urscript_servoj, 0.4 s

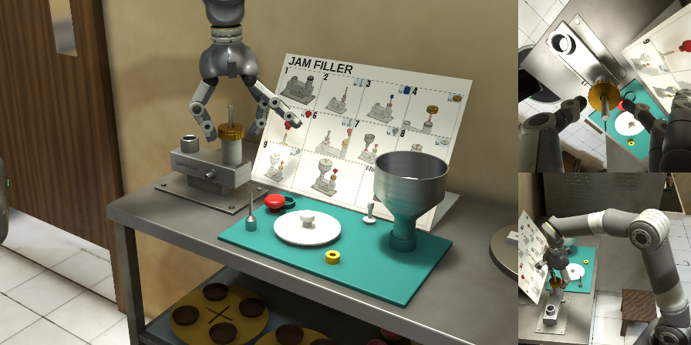R joints -7 20 -2 99 -20 70 -3, 598 47 164, 3 -1 -100, 98 -19 3, 61, tips 0 -43 176, 30 120 161, 0 41 178, -30 124 157. Torso joints 660. Base. Camera 261 -991 562, 32 85 -41, 93 -36 -1
servoj([-0.1211, 0.3489, -0.0313, 1.7257, -0.3445, 1.2237, -0.0478])
rq_move(152)
set_thumb([0.000, -0.043, 0.176])
set_index([0.030, 0.120, 0.161])
set_middle([0.000, 0.041, 0.178])
set_ring([-0.030, 0.124, 0.157])
set_torso([0.660])
set_base([0.000, 0.000, 0.0000])

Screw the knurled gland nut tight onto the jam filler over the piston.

servoj([-0.0352, 0.3519, 0.0636, 1.7214, -0.3643, 1.2304, -0.5862])
rq_move(150)
set_thumb([0.000, -0.044, 0.176])
set_index([0.030, 0.125, 0.156])
set_base([0.000, 0.000, -0.0003])
